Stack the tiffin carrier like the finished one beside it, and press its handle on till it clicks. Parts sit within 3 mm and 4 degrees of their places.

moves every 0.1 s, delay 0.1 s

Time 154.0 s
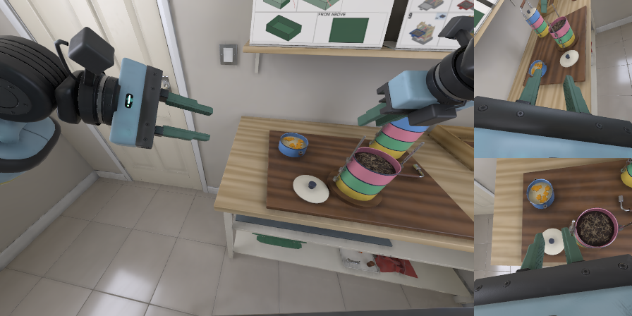C543 R573546327497580560600503501029e633507245 L481536311586543527493563423036e375558272 E499543

L450488488486494499500
L450488488486495499500
L451489488486495499500
L454489489487495498500
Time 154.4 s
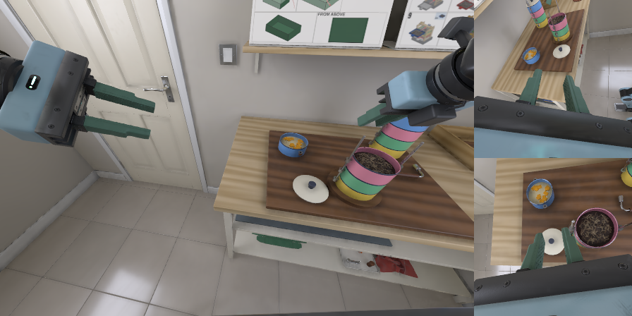C543 R573546327497580560600503501029e633507245 L459531305585547525501545411036e364554256 E499543

L472493493492497499500
hold
L500500501
hold
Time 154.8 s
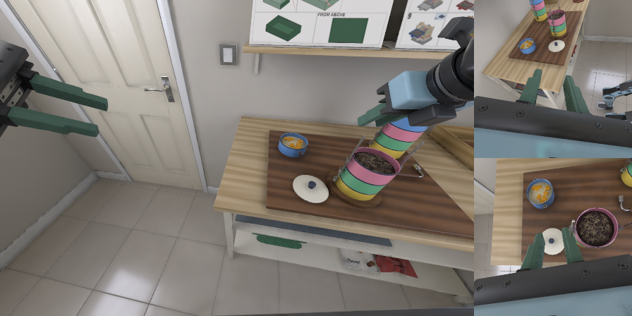C543 R573546327497580560600503501029e633507245 L452529304584548524504539408036e361552251 E499543

hold
hold
hold
L499500501
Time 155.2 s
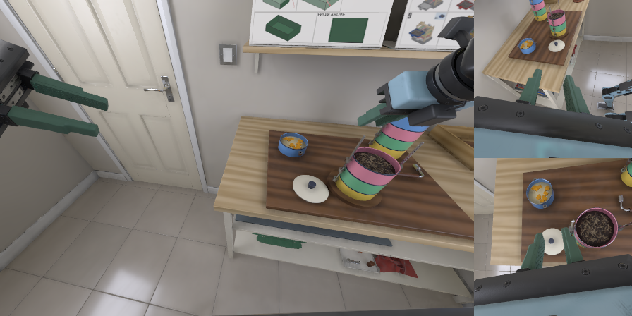C543 R573546327497580560600503501029e633507245 L452529304584548524504539408036e361552251 E499543

hold
hold
hold
B499499502
B497495508
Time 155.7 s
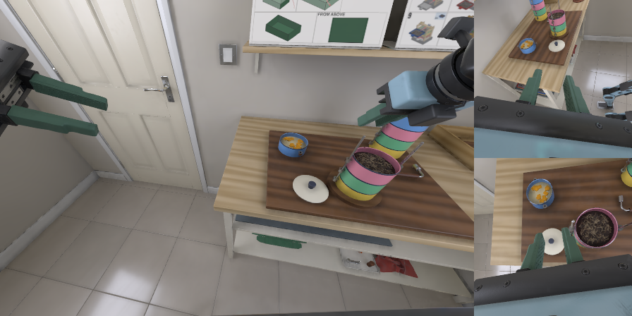C543 R573546327497580560600502501029e633507245 L451529304584548524504539408036e361552251 E499543

B494489516
B490483524
B487478531
B484473537
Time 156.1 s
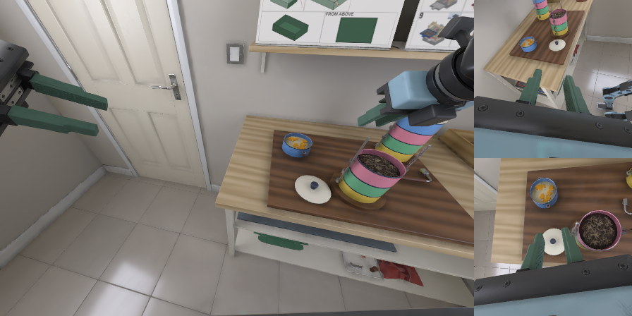C543 R573546327497580560600502501029e633507245 L451529304584548524504539408036e361552251 E499543

L501500499 B483470543
B481467548
B481465550
B480463552
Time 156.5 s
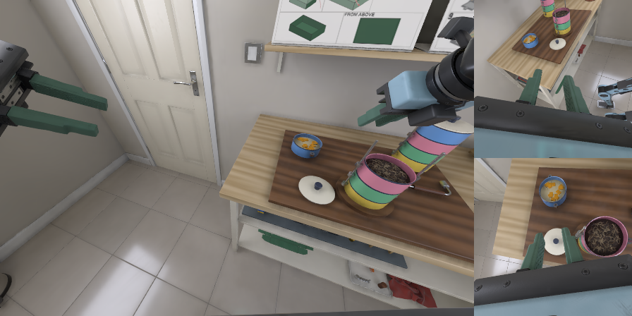C543 R573546327497580560600502501029e633507245 L451529304584548524504539408036e361552251 E499543

B480464551
B480464551
B481466548
B483470544
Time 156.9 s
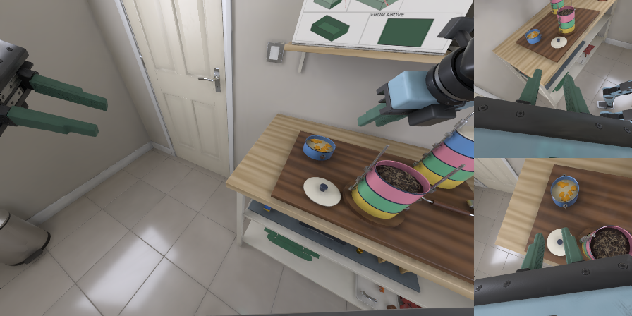C543 R573546327497580560600503501029e633507246 L451529304584548524504539408036e361552251 E499543

B485474538
B487478532
B490482525
B493488517
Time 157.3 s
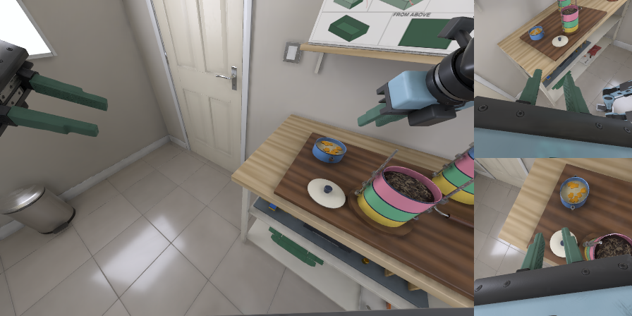C543 R573546327497580560600503501029e632507245 L451529304584548524504539408036e360552252 E499543

B496494509
hold
hold
hold
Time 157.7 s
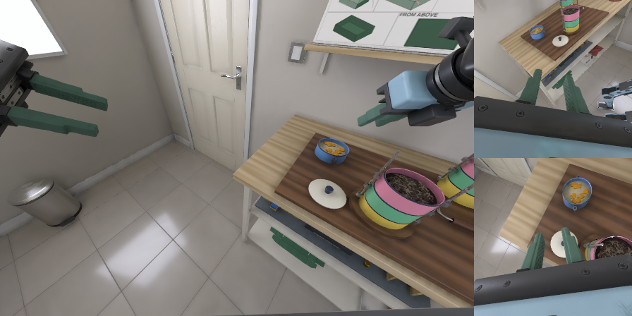C543 R573546327497580560600502501029e633507245 L451529304584548524504539408036e361552251 E499543

hold
hold
E492498
E470494
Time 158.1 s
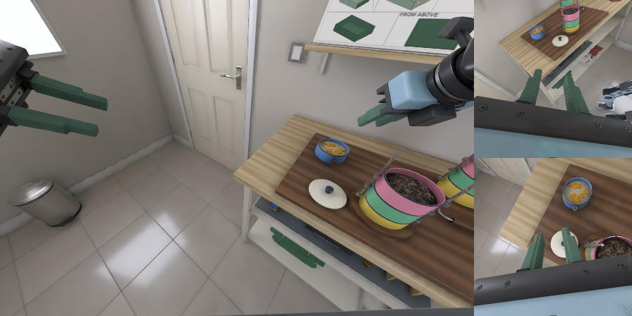C543 R572546328497580560600503502029e633507246 L451529303584548525505539408036e361552250 E498543

E438488
E405481
E380476
E367474
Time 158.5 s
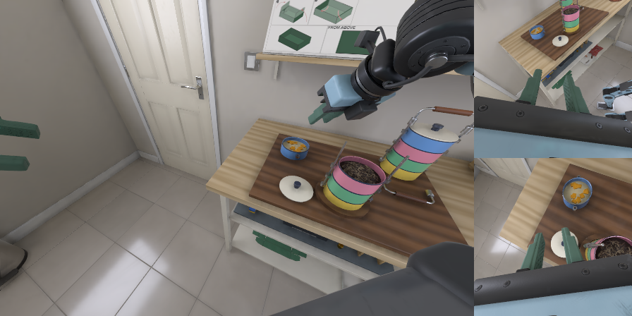C538 R526548348473580554591503542029e615509298 L425531276567548557542539418036e365554191 E474538

E368474
E385478
E416483
E452490
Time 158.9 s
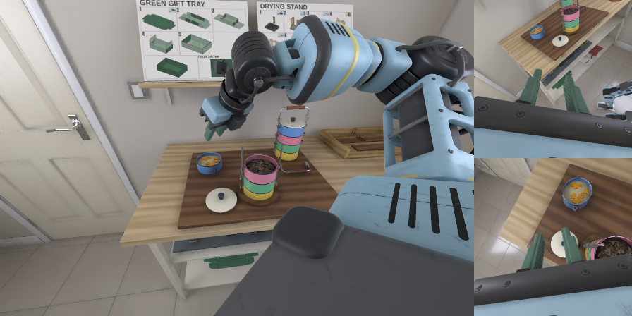C533 R469550346451580535561503579029e571511342 L412533236534548581575539446036e397556133 E447533

hold
hold
hold
hold
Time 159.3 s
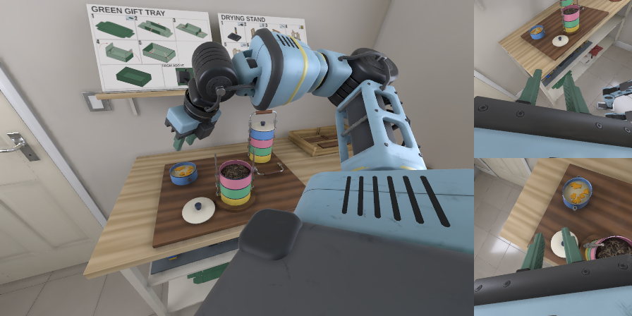C532 R464550344450580533558503582029e566511345 L412533232530548582577539449036e402556128 E444532

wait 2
R496511515
R492522531499501499500
R490527539499501498500
R490527540500501498500
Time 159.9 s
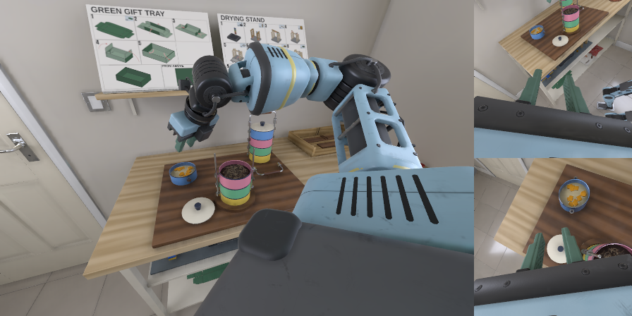C532 R460559357452581533559502581029e564514347 L412533232530548582577539449036e402556128 E444532

R490527539500501499500
R490527539499501499500
R490527540499501499500
R490528540500501499500
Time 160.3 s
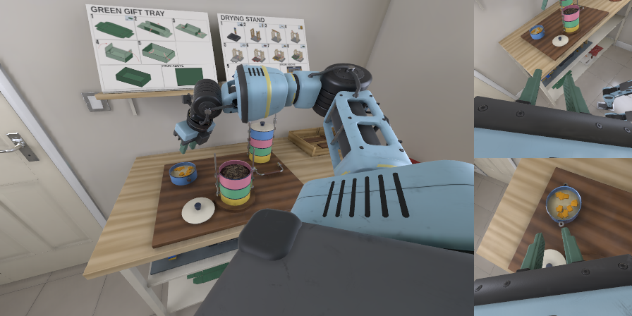C532 R456571375454583532560503580029e558518350 L412533232530548582577539449036e402556128 E444532

R490528540500501499500
R490527539500501499500
R490527540500501499500e478512506
R489528539500501498500e475515506
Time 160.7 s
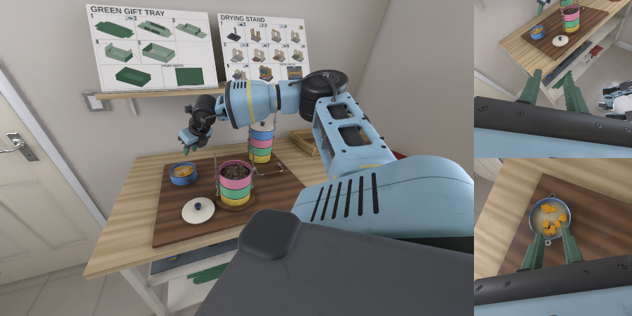C532 R452582390456584533561502579029e549522352 L412533232530548582577539449036e402556128 E444532

R490531536499501499500e474517506
R491533532499501499500
R495531519
R498527507
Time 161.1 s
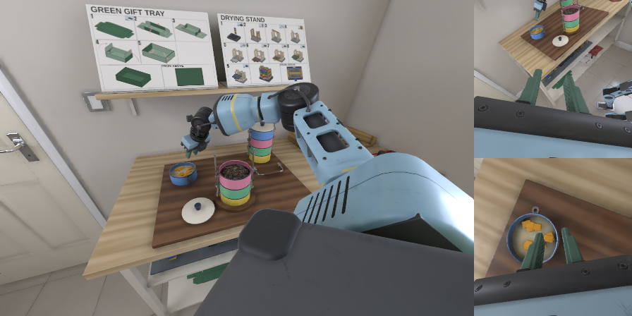C532 R449596403458585532562501578029e539529354 L412533232530548582577539449036e402556128 E444532

R500515501
hold
hold
hold
hold
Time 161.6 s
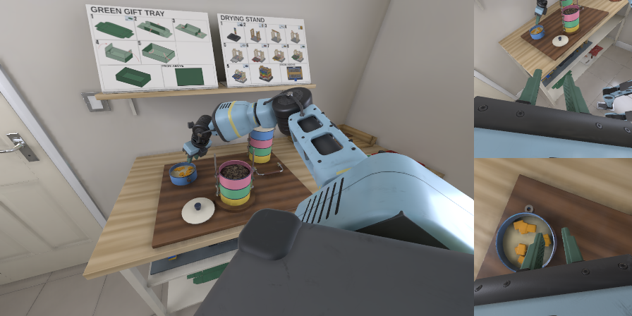C532 R449600404458585532562501578029e538530355 L412533232530548582577539449036e402556128 E444532

R500508499
R500516499500501500500
R499518499
R499515500
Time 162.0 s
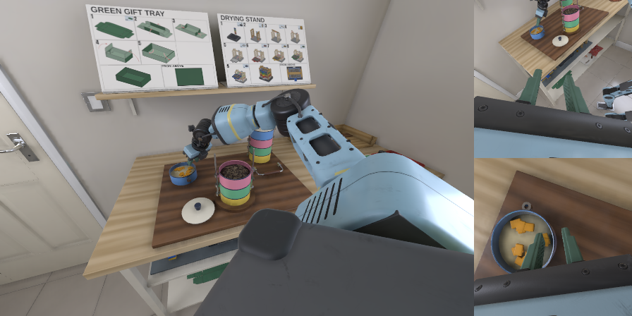C532 R448605403458585533563501578029e536532355 L412533232530548582577539449036e402556128 E444532

R500509500
hold
hold
R500500500500500500471
hold
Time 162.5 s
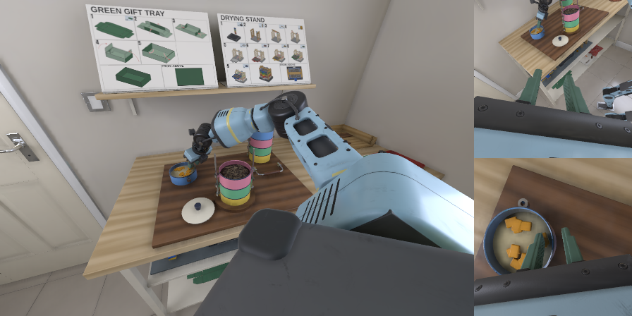C532 R448608403458585533563501578029e536533355 L412533232530548582577539449036e402556128 E444532

hold
hold
hold
hold
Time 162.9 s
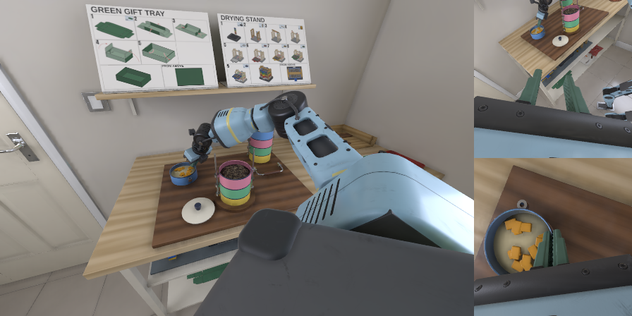C532 R448608403458585533563501578003e536533355 L412533232530548582577539449036e402556128 E444532

R500498500
R500490500
R500481500
R500474499
R500472499
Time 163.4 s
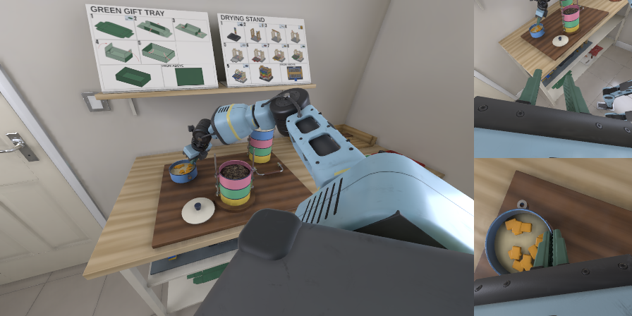C532 R449601403458585533563501578003e537530355 L412533232530548582577539449036e402556128 E444532

R500481500
hold
R500500500
hold
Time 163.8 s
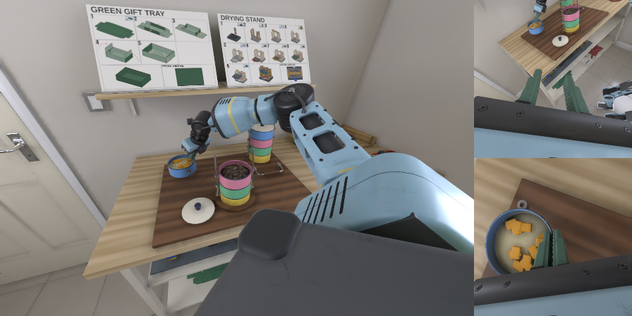C532 R449596403458585533563501578003e538528354 L412533232530548582577539449036e402556128 E444532

R501497499500499501500
R506483497500493501500e515500501
R511468494499487500500e524500501
R515459492499483500500
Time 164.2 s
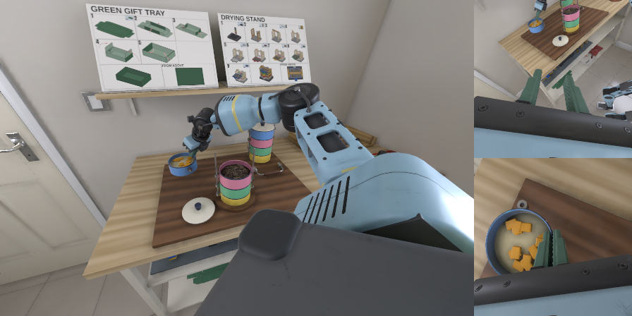C532 R452587401454585527552501585003e544527354 L412533232530548582577539449036e402556128 E444532

R515457491499482500500
R515456491499482500500
R514456490499482500500
R515457489499482500500
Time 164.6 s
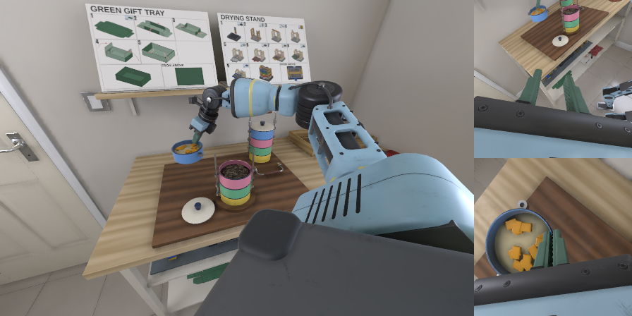C532 R458568398449585513527501596003e553525353 L412533232530548582577539449036e402556128 E444532

R517459488499481500500
R519464487499481500500
R520468485499482500500
R523474482499482500500
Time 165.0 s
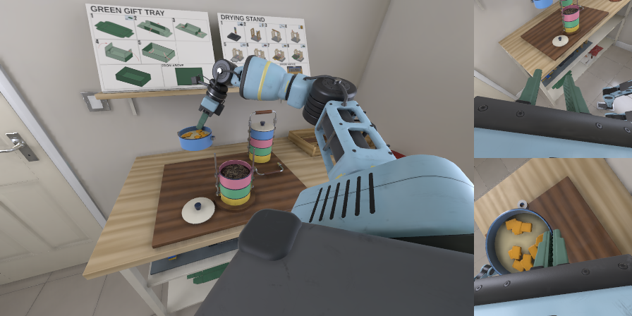C532 R467553392447585498499501600003e558523352 L412533232530548582577539449036e402556128 E444532

R527480480499481500500e518506498
R531487478499481500500e522511498
R534494476499482500500
R536498474499482500500
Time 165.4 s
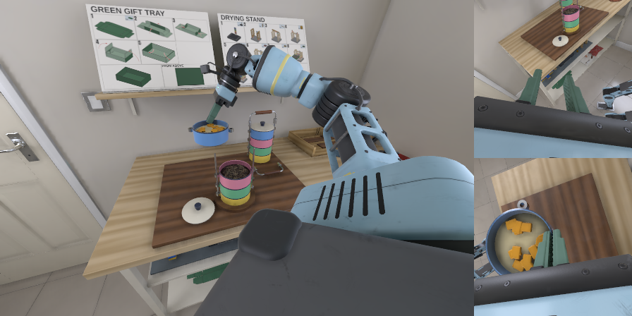C532 R479548383449585486474501597003e567527351 L412533232530548582577539449036e402556128 E444532

R535502474499482499500
R527512480499486499500
R517522487499492499500
R508526493499496499500
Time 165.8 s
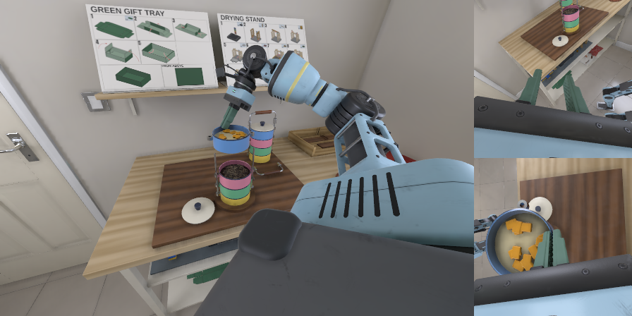C532 R490553375453585476455501590003e576534350 L412533232530548582577539449036e402556128 E444532

R503523498
R500514500
hold
hold
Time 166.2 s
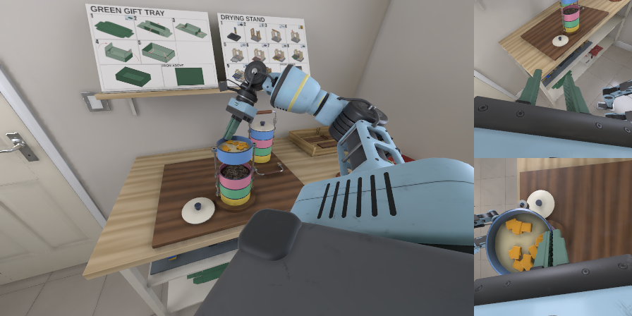C532 R491560374454585475454502589003e578537349 L412533232530548582577539449036e402556128 E444532

hold
R500502500
R500505500
R501508500
R501507500
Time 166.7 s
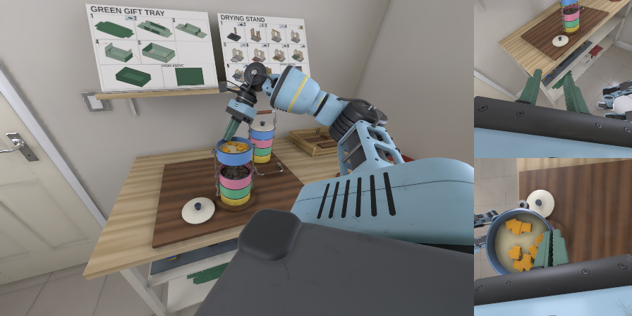C532 R491562374454585475454502589003e578538349 L412533232530548582577539449036e402556128 E444532

R500504500
hold
hold
hold
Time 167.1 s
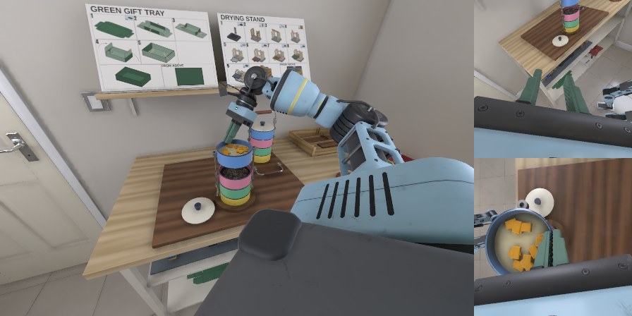C532 R491563374454585475454502589003e579538349 L412533232530548582577539449036e402556128 E444532

hold
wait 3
R500510499500500500500
R500520499
R500522500
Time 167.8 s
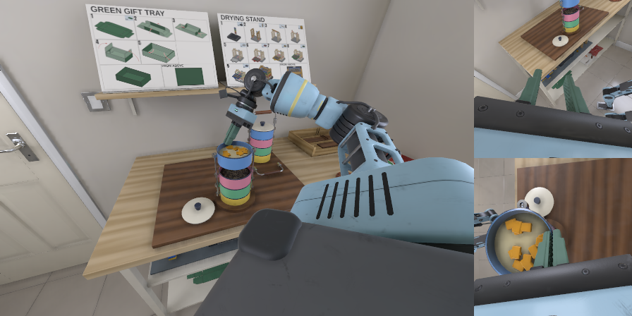C532 R491569374454585475454501589003e579540349 L412533232530548582577539449036e402556128 E444532

R500518500500500499500
R500513500
R500509499500500500519
R500505499
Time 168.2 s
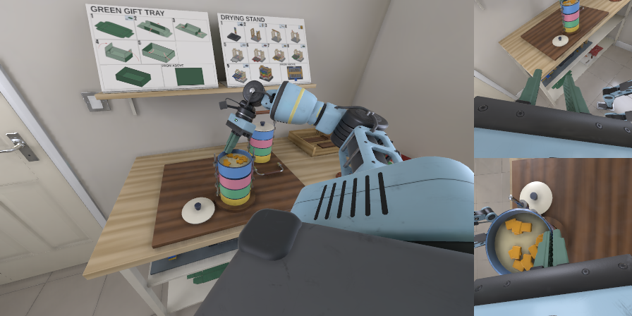C532 R491574374454585475454501589017e580541349 L412533232530548582577539449036e402556128 E444532

R500502500
hold
hold
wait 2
R500484500
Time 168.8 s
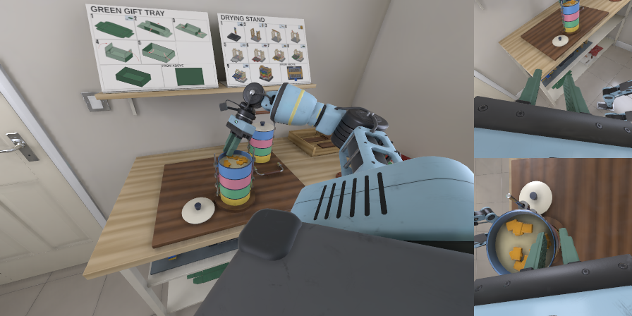C532 R491574374455586475454502589022e580542349 L412533232530548582577539449036e402556128 E444532

R498468499500501500526
R489460495500504500500
R479461490500508500500e487484503
R467469484501513501500
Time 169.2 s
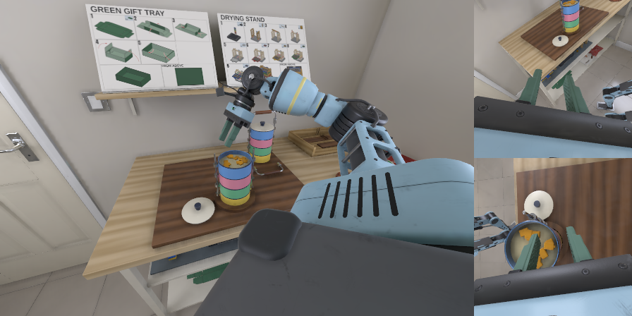C532 R484557371452585479462501592048e576535350 L412533232530548582577539449036e402556128 E444532

R460480480501517501500
R461485478500519502500
R466488478500519502500
R472491479500519502500
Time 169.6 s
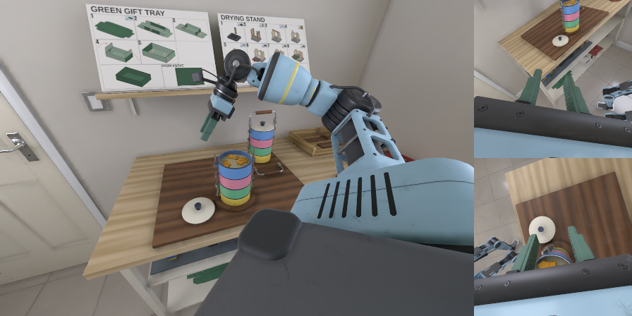C532 R468551361447585494489500599048e570528350 L412533232530548582577539449036e402556128 E444532

R476494479500519502500
R479496480500519501500
R482499480501519501500e488485498
R485505481501519502500e489489499
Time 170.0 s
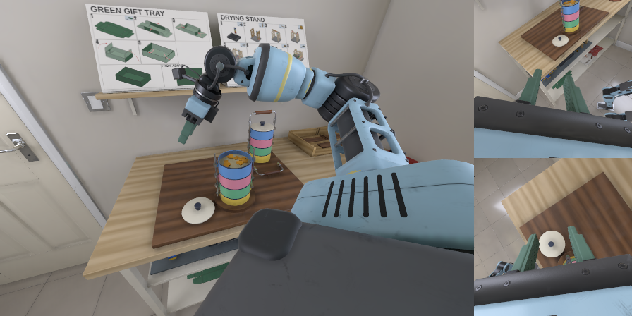C532 R461550353446584508514500599048e565520349 L412533232530548582577539449036e402556128 E444532

R489513482500519502500
R495524485500519501500
R500535489500518501500
R505545493500517501500
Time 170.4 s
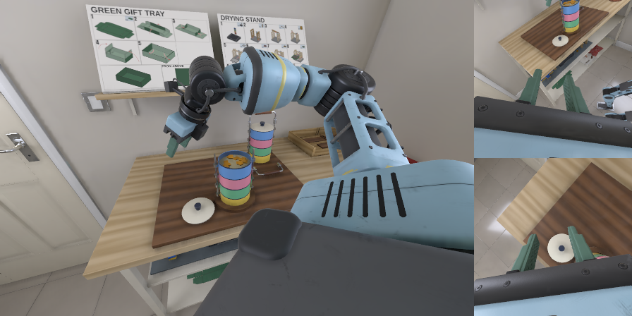C532 R458560347449583523541500591048e561518349 L412533232530548582577539449036e402556128 E444532

R510551496500515501500e498514506
R513552498500513501500
R514553499500513501500
R512552499500511501500
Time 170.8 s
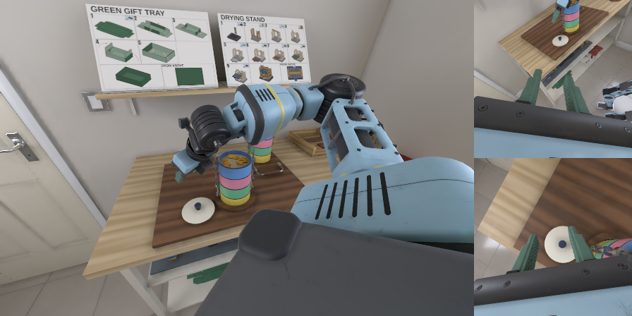C532 R463585345454582534561501579048e559523352 L412533232530548582577539449036e402556128 E444532

R510552499500509501500
R506544499500506500500
R503533499
R501518500
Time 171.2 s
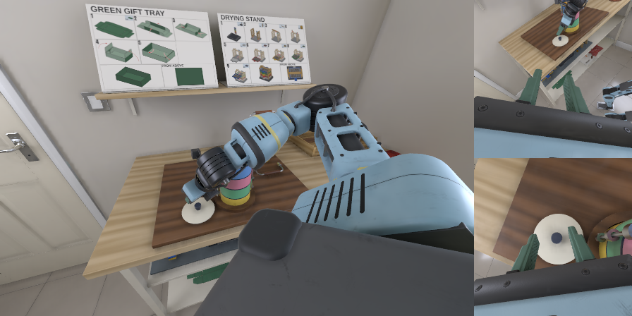C532 R466601344457582537566501575048e555529354 L412533232530548582577539449036e402556128 E444532

hold
hold
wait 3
R500500501
hold
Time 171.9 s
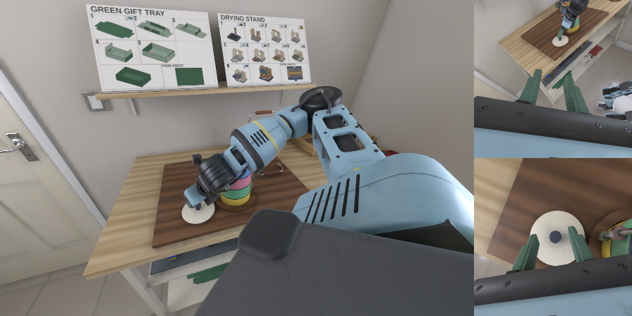C532 R466603344457582537566501575048e554529354 L412533232530548582577539449036e402556128 E444532

hold
hold
R500510500
R500519500
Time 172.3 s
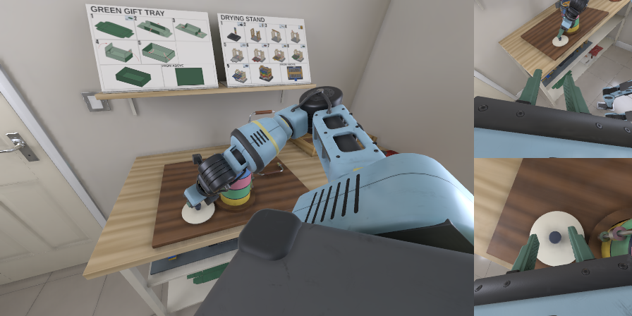C532 R466604345457582537566501575048e554530355 L412533232530548582577539449036e402556128 E444532

R500521500
R500517500
R500510500
hold
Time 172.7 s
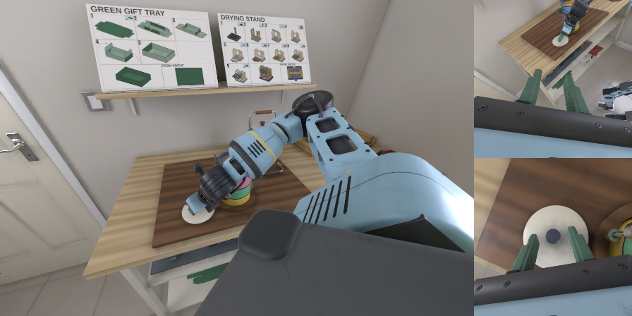C532 R466612345457582537566501575048e551532355 L412533232530548582577539449036e402556128 E444532

hold
R500500500500500500460
R500500500500500500460
R500500500500500500460
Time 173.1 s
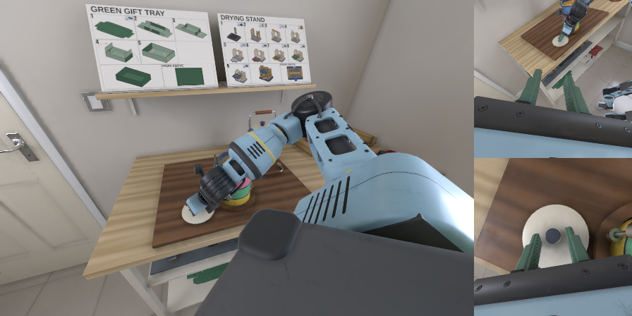C532 R466612345457582537566501575023e551532355 L412533232530548582577539449036e402556128 E444532

hold
R500498500
R500491500
R500482500
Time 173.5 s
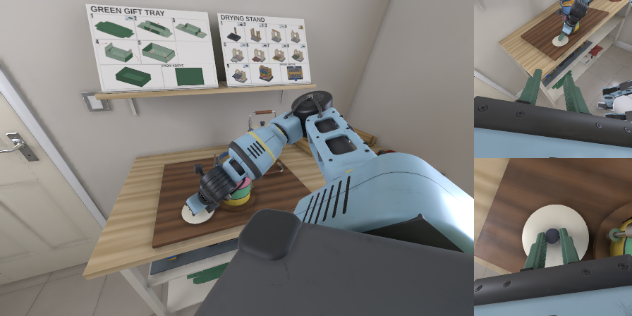C532 R466610345457582537566502575022e552532355 L412533232530548582577539449036e402556128 E444532

R500475500
R501474500
R500483500
hold
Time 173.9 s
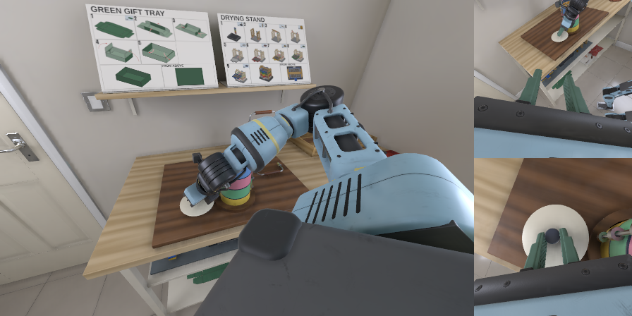C532 R466601345457582537566501575022e555528354 L412533232530548582577539449036e402556128 E444532

hold
hold
R500483500500499501500e510500499
R500464500500497501500
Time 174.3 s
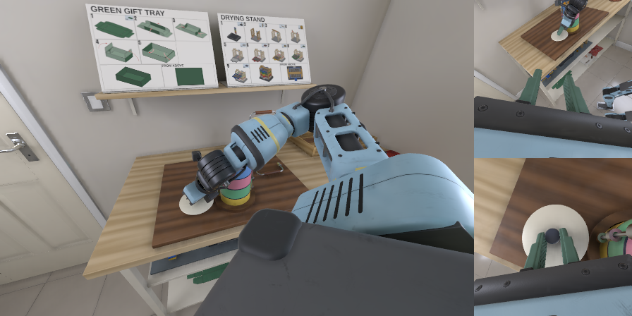C532 R466598345456582536566502575022e557528354 L412533232530548582577539449036e402556128 E444532

R501454499500496500500
R500451499500496499500
R500448500500496500500
R501448501500496500500
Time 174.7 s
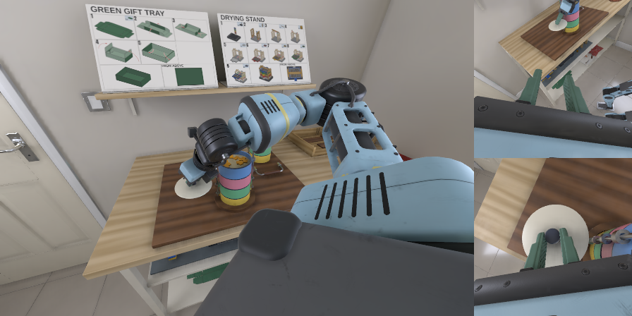C532 R466576345454582534561501579022e563522351 L412533232530548582577539449036e402556128 E444532

R505450503500495500500
R511451506500495500500e517500495
R521458511500495500500
R530466516500494500500
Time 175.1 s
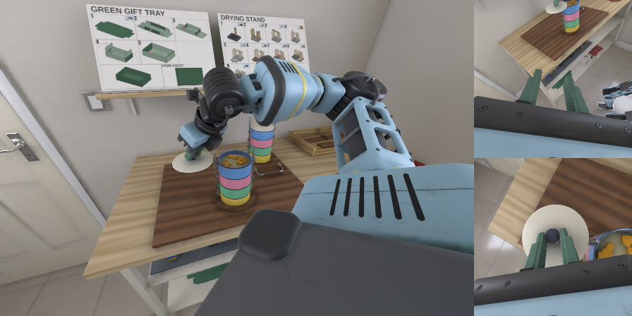C532 R471556348451582531555501584022e572522348 L412533232530548582577539449036e402556128 E444532

R537477520500494500500
R542488522500495500500
R544495523500496500500
R542500523500496500500
